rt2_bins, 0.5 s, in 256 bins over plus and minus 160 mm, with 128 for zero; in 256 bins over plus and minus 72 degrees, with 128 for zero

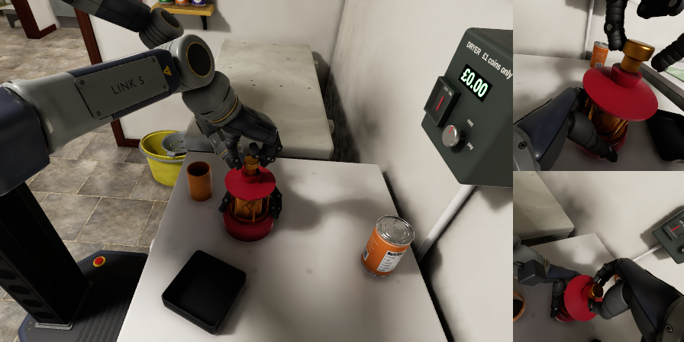R 550 -33 183, 0 0 -100, 91 42 0, 34, tips 15 22 124, 24 71 125, 6 71 125, -10 41 64, -21 38 58. L 551 -28 33, -3 -77 -64, -100 4 0, 96, tips 15 14 122, 21 -104 125, 4 -108 125, -12 -106 123, -28 -102 103. Base. Camera 565 -485 556, -1 75 -66, 100 5 5

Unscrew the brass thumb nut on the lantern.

0 129 127 128 129 128 29 164 128 129 128 128 128 128 128 127 128 128 128 129 128 129 129 128 128 128 128 128 128 15 128 128 128 128 128 128 128 128 128 128 128 128 128 128 128 128 128 128
